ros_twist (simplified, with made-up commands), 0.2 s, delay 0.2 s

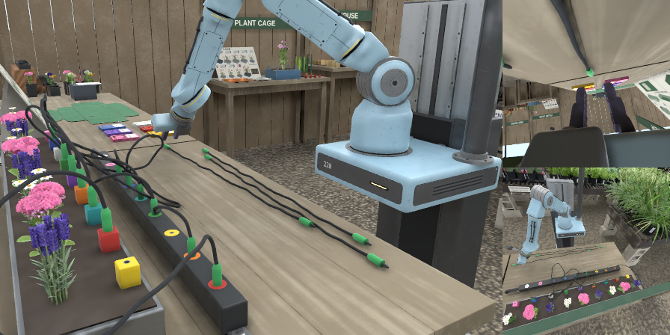R 467 -410 51, 3 -69 -72, 100 3 1, 24. Base. Camera 886 799 352, -47 -83 -30, -87 49 0

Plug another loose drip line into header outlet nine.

twist: {linear: {x: -0.004, y: -0.084, z: -0.068}, angular: {x: -0.01, y: 0.00, z: 0.12}}
gripper: {position: 0.024}
cmd_vel: {linear: {x: 0.000, y: 0.000}, angular: {z: 0.00}}
